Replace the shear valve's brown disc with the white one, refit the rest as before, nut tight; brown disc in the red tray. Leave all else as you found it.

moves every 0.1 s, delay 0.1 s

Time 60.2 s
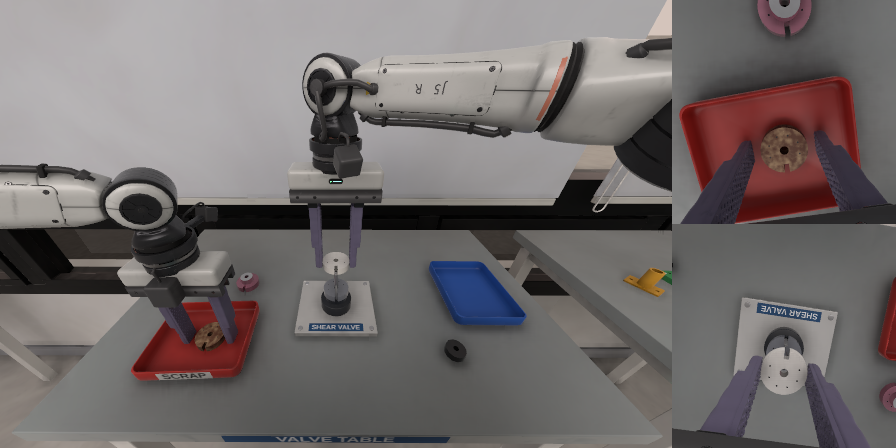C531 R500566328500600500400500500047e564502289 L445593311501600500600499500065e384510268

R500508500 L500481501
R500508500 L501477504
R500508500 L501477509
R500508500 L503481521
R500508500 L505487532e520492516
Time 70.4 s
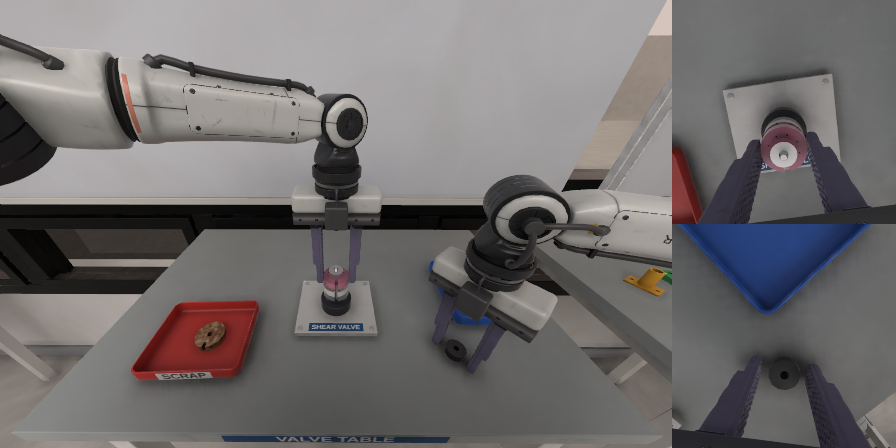C531 R550594304500600500562500422048e618527272 L500576328500600499600500499047e436501290

L500504501
L500502500
L500500500501500500500
R500500500500500500460 Le500496498
R500500500500500500460
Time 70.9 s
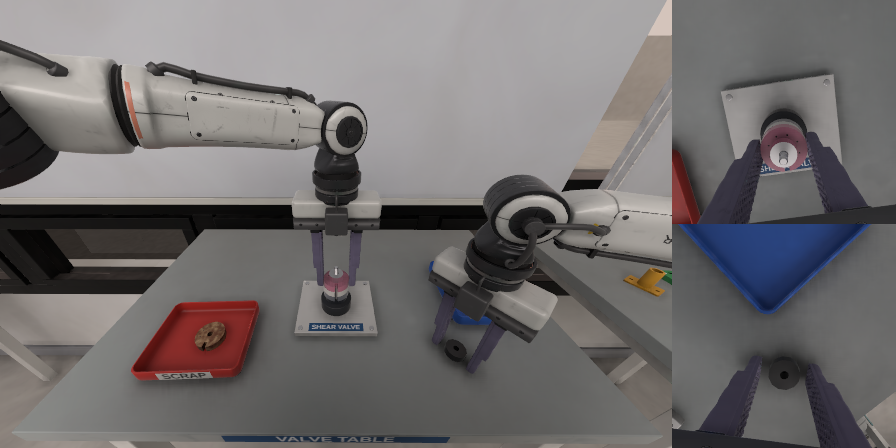C531 R550594304500600500562500422048e618527272 L500577328500600500600500499047e436502290

R500501500500500500460
R500501500500500500463
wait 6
L500501500500500500518
hold
hold
hold
hold
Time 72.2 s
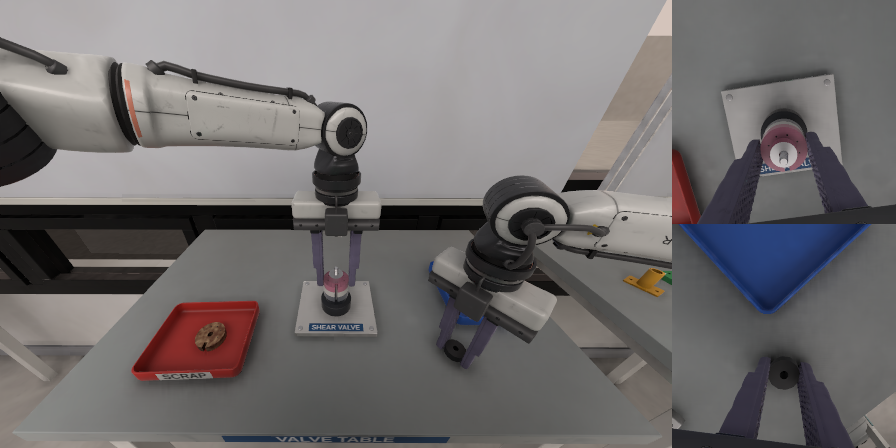C531 R550594304500600500562500422030e618527272 L500577328500600500600500499048e436501290

hold
L500497500
L500493500
R500498500 L500489500
R500495500 L500486500
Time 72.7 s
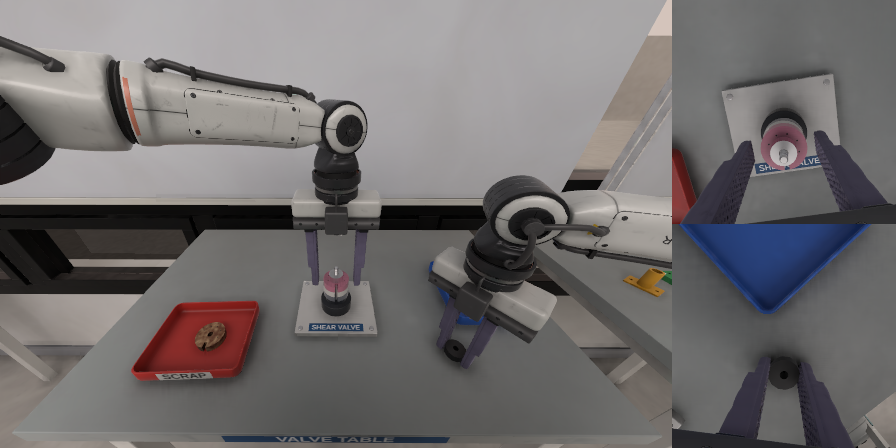C531 R550594304500600500562500422030e618527272 L500576328500600500600500499065e436501290

R500489500 L500482500
R500483500 L500478500
R497477501500495500500 L498476499
R492473503500488499500e491485505 L492474498e496489492
R483471509500483499500e483483512 L481477496e485488490
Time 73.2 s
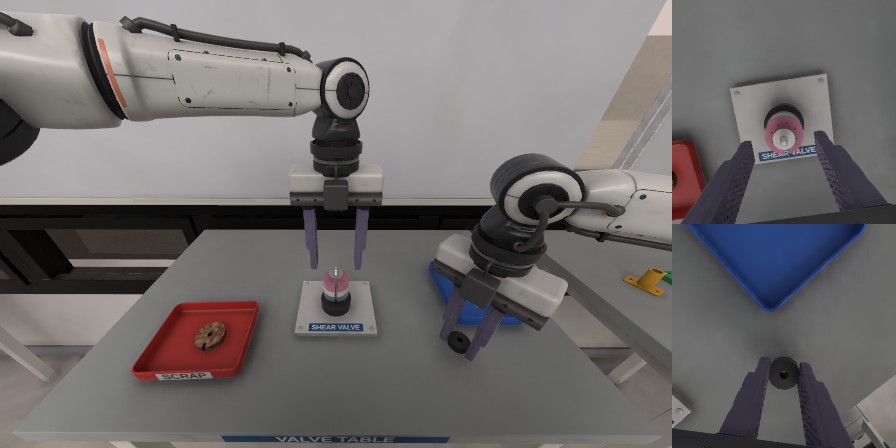C531 R549587304500600500565500424030e617524272 L500566328500600500600500499065e436498288

R472470514500481500500e473483519 L468483492e471490489
R463472518500481500500 L457490490e460493487
R459474519500482500500 L452496489e455497485
R458476520501482500500 L450500488e455501484
R458477521501481501500 L450500488e456503482
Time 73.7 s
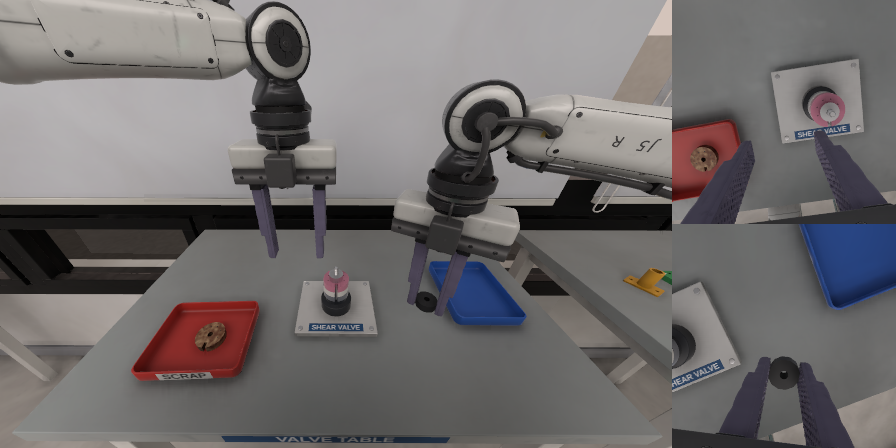C531 R533571312501600499587499451030e601515283 L481557323500600501600500499065e419493281

R457480521500481501500 L451500487e458505480
R456484521501482500500 L451500487e460508478
R457492521501482500500 L451500488e463510478
R460499520501482501500 L454500489e466511478
R470507515501482501500 L461500491e473511481
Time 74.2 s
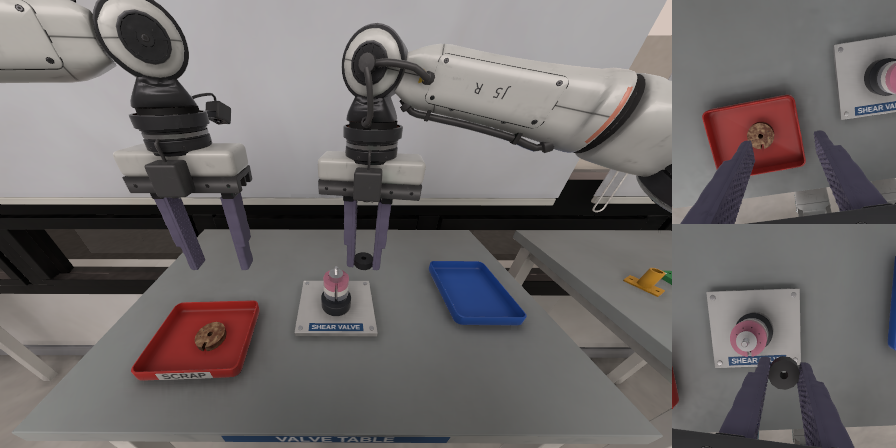C531 R509561323501600499599499485030e574511292 L453557317500600501600500499065e395497269

R483514509501481500500 L472500493e482509486
R493513505500479500500 L483500496e490505491
R498506502500474501500
R500501500500471501500
R501500500500470500500
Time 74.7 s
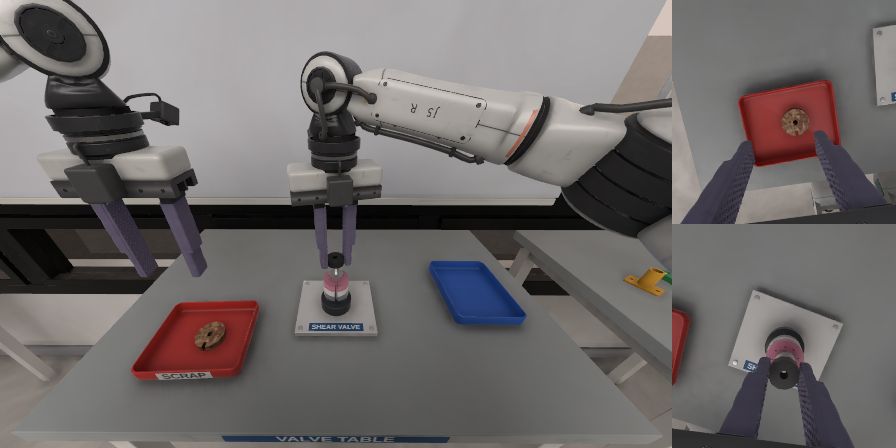C531 R500565328500600500597500526030e565514295 L440557313500600500600500499065e386501262

R501500500500477500500 L500500499
R500500500500490500500
L500500500
hold
R500500500500500500500
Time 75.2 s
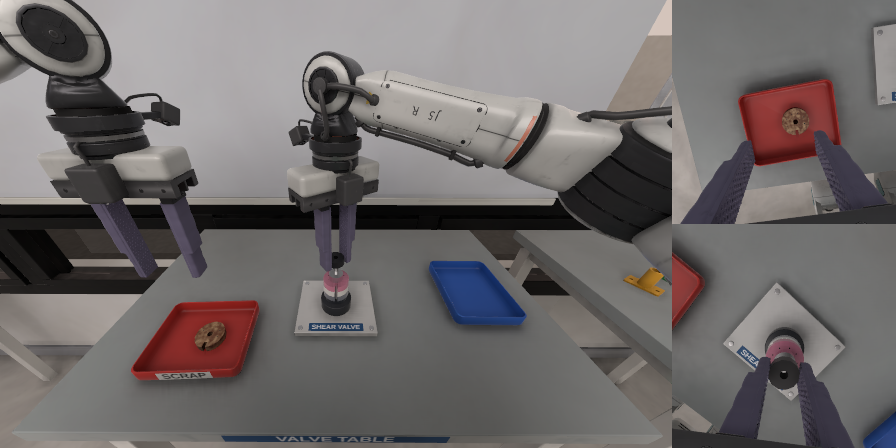C531 R500565328500600500583500555030e565516295 L440557313500600500600500499065e386501262

R500501500
R501503500
R501505500
R500507500
R500507500
R500507500
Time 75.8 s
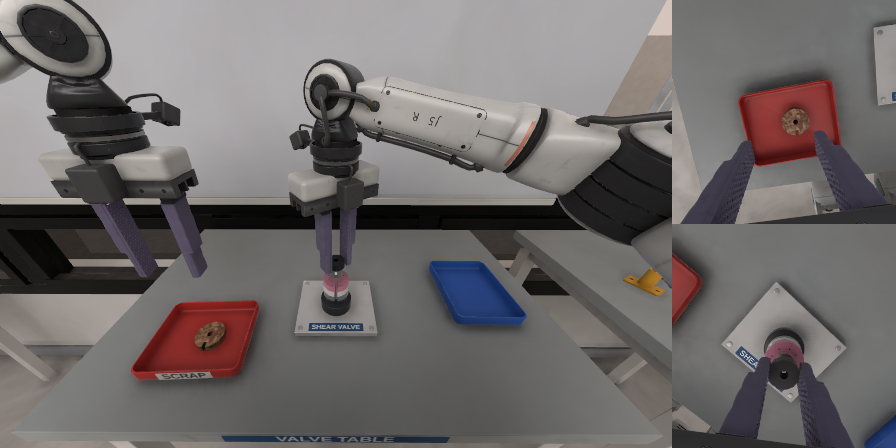C531 R500568328500600500583500555030e566517296 L440557313500600500600500499065e386501262

R500506500
hold
hold
R500502500500522500500
R500502500500544500500
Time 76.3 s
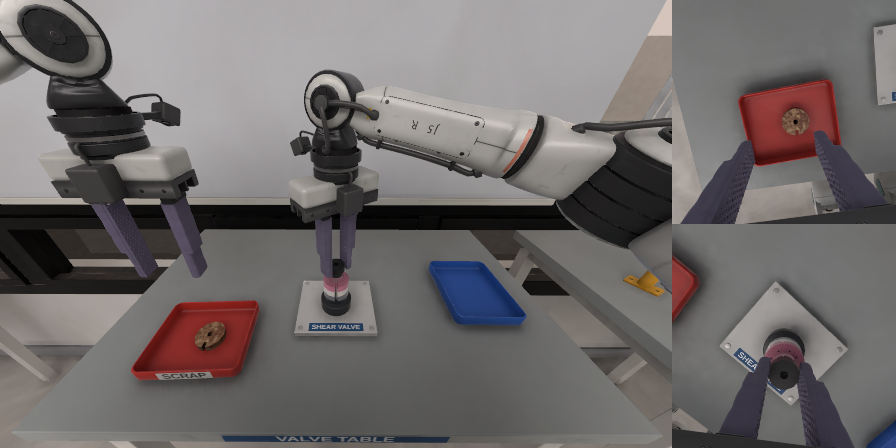C531 R500569328500600500586500551030e566518296 L440557313500600500600500499065e386501262

R500502500500551500500
R500502500500553500500e500493498
R500502500500553500500
R500502500501553500500
R500502500500553500500
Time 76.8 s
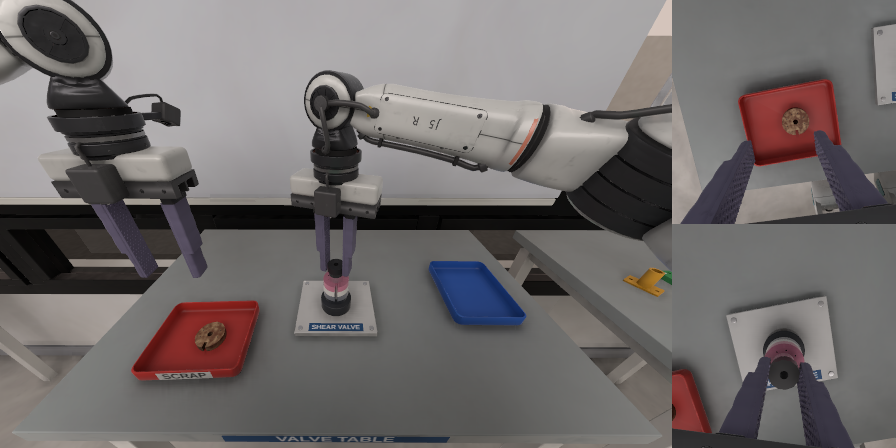C531 R500569328500600500590500457030e566515295 L440557313500600500600500499065e386501263

R500502500500552500500e500490496
R500502500500552500500
R500502500500553500500
R500502500500553500500
R500502500500553500500
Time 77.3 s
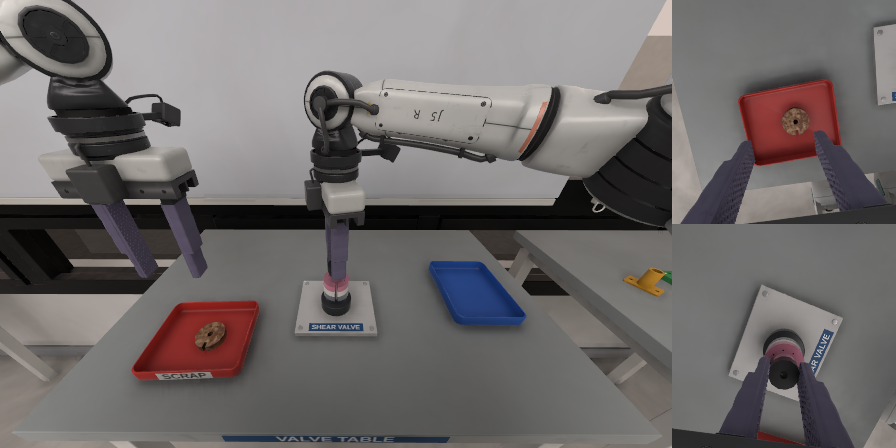C531 R500570328500600500512500401030e566510293 L440557313500600500600500499065e386501263

R500502500500553499500
R500502500500552499500
R500502500501552500500e498489495
R500502500501553500500
R500502500500553499500
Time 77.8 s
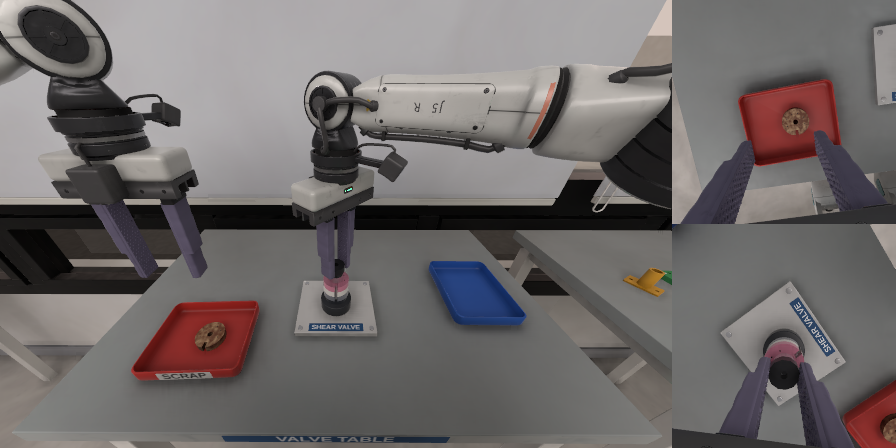C531 R500570328500600500423500436030e565506291 L440557313500600500600500499065e386501263

R500502500500552499500
R500502500501552500500
R500502500500553499500e495488493
R500502500500553499500
R500502500500553500500
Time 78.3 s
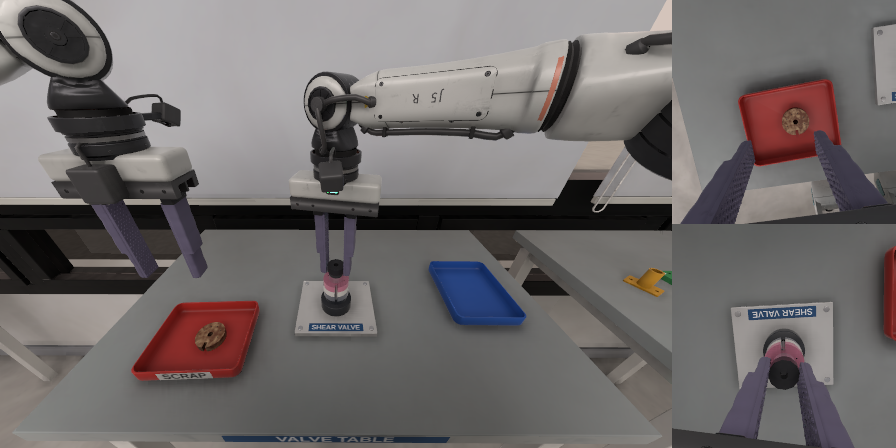C531 R500570328500600500405500531030e563500288 L440558313500600500600500499065e386501263

R500502500500552500500
R500502500500552499500
R500502500500553499500
R500502500500553500500e490487490
R500502500500552500500
